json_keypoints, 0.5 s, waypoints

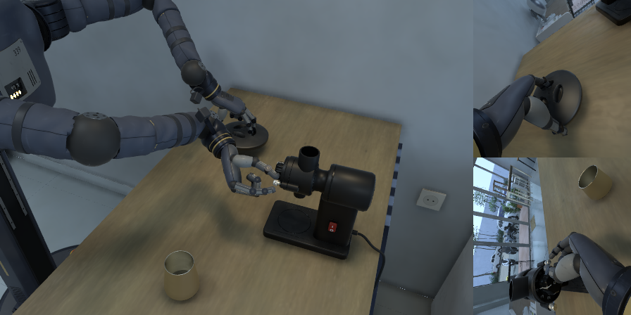R 709 -72 167, 98 -19 0, -16 -83 -54, 6, tips 16 31 124, 15 62 125, 7 43 70, -10 41 65, -21 39 59. L 570 277 48, 8 1 -100, -99 -9 -8, 88, tips 15 8 124, 24 -95 125, 6 -96 126, -10 -42 56, -22 -42 51. Base. Camera 730 -697 717, -12 78 -61, 99 17 1
{"right": {"points": [591.1, -49.1, 166.5, 711.0, -60.7, 173.7, 706.8, -82.7, 159.5], "thumb": [15.7, 31.3, 123.8], "index": [15.4, 62.4, 125.3], "middle": [6.8, 43.1, 70.1], "ring": [-10.0, 40.6, 65.0], "little": [-21.4, 38.9, 58.8]}, "left": {"points": [559.8, 276.6, 167.8, 515.9, 272.3, 43.8, 623.4, 282.4, 52.7], "thumb": [14.8, 7.9, 124.2], "index": [23.7, -94.5, 125.5], "middle": [6.0, -96.5, 125.9], "ring": [-10.2, -42.4, 56.1], "little": [-21.8, -41.8, 51.2]}, "base": [0.0, 0.0, 0.000]}

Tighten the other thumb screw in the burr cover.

{"right": {"points": [591.0, -49.6, 168.0, 710.4, -63.9, 173.4, 707.2, -80.7, 162.5], "thumb": [15.0, 37.2, 124.6], "index": [16.0, 55.7, 125.4], "middle": [5.8, 43.1, 74.3], "ring": [-9.9, 40.6, 66.2], "little": [-21.3, 39.0, 59.5]}, "left": {"points": [559.8, 276.5, 167.5, 523.4, 272.8, 44.1, 616.1, 281.6, 51.7], "thumb": [15.8, -12.1, 127.1], "index": [24.2, -81.6, 126.5], "middle": [3.4, -87.8, 126.0], "ring": [-10.6, -42.0, 56.5], "little": [-21.2, -41.4, 51.6]}, "base": [0.2, 0.0, 0.000]}
